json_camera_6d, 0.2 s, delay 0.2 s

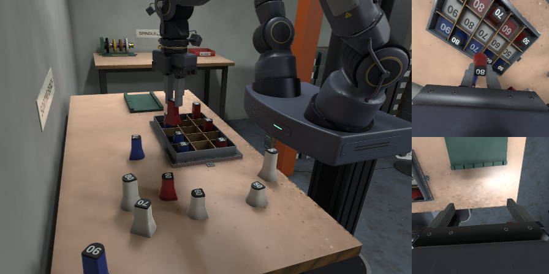R -113 -304 1110, -5 91 41, -35 -40 85, 110. L -81 -94 774, -5 92 40, 77 29 -57, 23. Base. Camera 364, 5 -91 -41
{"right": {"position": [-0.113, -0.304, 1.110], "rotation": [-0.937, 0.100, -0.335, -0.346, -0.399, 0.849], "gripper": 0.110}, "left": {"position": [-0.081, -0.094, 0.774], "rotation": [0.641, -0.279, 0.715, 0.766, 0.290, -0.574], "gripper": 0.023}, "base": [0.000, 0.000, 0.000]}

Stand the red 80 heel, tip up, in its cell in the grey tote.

{"right": {"position": [-0.113, -0.304, 1.110], "rotation": [-0.937, 0.099, -0.335, -0.346, -0.399, 0.849], "gripper": 0.110}, "left": {"position": [-0.018, -0.123, 0.858], "rotation": [0.899, -0.139, 0.415, 0.435, 0.383, -0.815], "gripper": 0.000}, "base": [0.000, 0.000, 0.000]}
